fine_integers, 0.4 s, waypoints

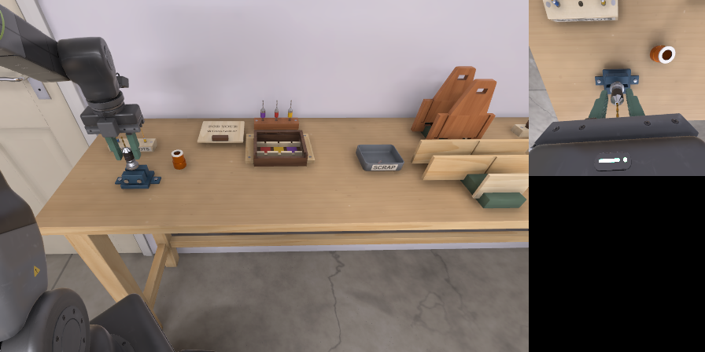R 425 -261 951, 0 0 -100, -61 -79 0, 32. Base. Camera -192 -136 1362, 54 -51 -67, -68 -73 1
42534,-26083,95091,29715,-10114,-23,3247,0,0,0

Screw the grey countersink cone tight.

42474,-26069,95113,29737,-10057,-19,1047,-27,-4,4
